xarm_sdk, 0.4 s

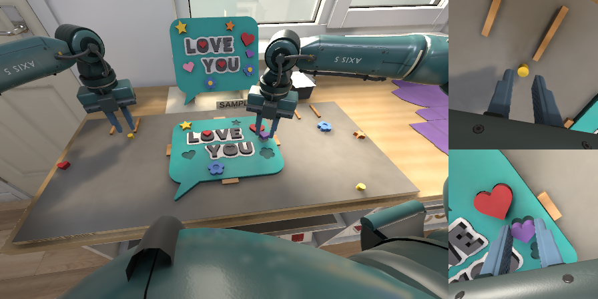R 430 -236 53, 0 0 -100, -56 -83 0, 28. L 555 137 61, 0 0 -100, 8 -100 0, 23. Base. Head -16 48. Camera 105 -22 391, 64 -19 -74, -28 -96 0
right.set_servo_cartesian([429.5, -236.2, 53.4, 179.8, 0.0, -33.9])
right.set_gripper_position(213)
left.set_servo_cartesian([554.5, 137.0, 61.2, 179.8, 0.0, 4.7])
left.set_gripper_position(178)
base.move(0.0, 0.0, 0.0)
head.move(-16.4, 47.9)

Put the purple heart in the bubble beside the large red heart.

right.set_servo_cartesian([429.6, -236.3, 44.8, 179.8, 0.0, -34.4])
right.set_gripper_position(167)
left.set_servo_cartesian([554.6, 137.1, 61.5, 179.8, 0.0, 4.7])
base.move(-0.1, 0.0, 0.0)
